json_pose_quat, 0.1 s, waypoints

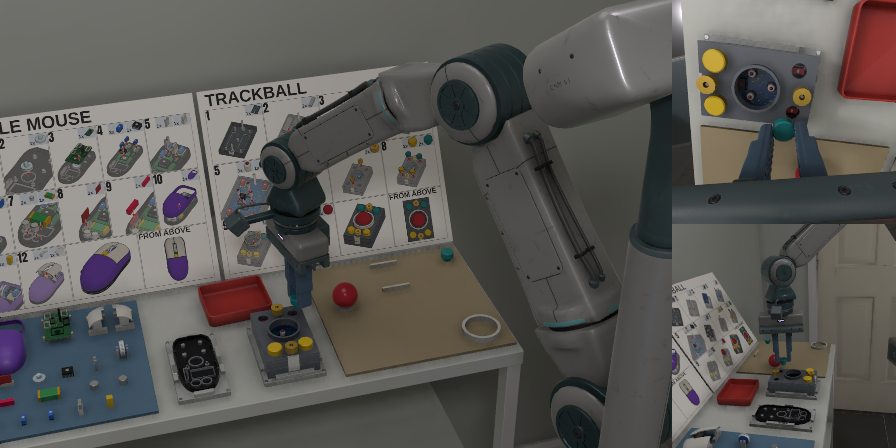R 574 89 899, 0 0 -100, 99 -13 0, 20. Camera -543 784 1857, 70 -47 -54, -57 -82 -2
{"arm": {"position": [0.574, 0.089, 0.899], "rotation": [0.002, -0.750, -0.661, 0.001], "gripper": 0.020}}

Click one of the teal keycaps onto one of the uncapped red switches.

{"arm": {"position": [0.584, 0.093, 0.889], "rotation": [0.000, -0.734, -0.679, -0.001], "gripper": 0.000}}
